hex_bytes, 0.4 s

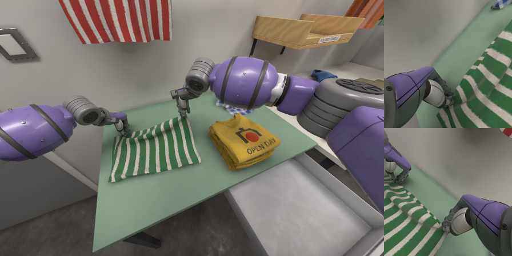R -38 339 430, 0 100 0, -48 0 88, 0, tips 15 41 125, 22 48 125, 8 50 126, -13 47 122. L -304 431 400, 0 100 -5, -5 -5 -100, 0, tips 15 -38 125, 22 -54 127, 4 -51 126, -13 -58 121. Base. Head 0 45. Camera 1247, 0 71 71, 100 0 0

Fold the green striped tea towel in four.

800800800800800800FFF80080080080080080080080080080080080080280A800800800800FFF8266A375C7E88C27A180885E7C8800879801800800800800800
